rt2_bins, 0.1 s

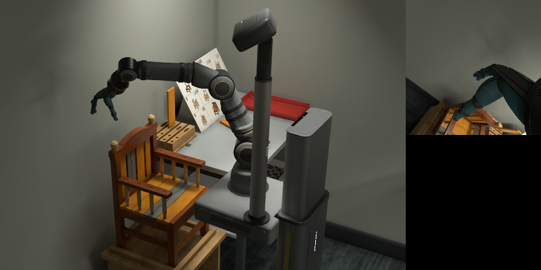R 499 252 762, 0 0 -100, 100 0 0, 81, tips 13 -10 103, 18 89 104, 3 90 105. Base. Camera -880 1800 1782, 47 -75 -47, -85 -53 0

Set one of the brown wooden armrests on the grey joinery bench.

0 128 128 128 128 128 128 0 128 128 128 128 128 128 128 128 128 132 122 132
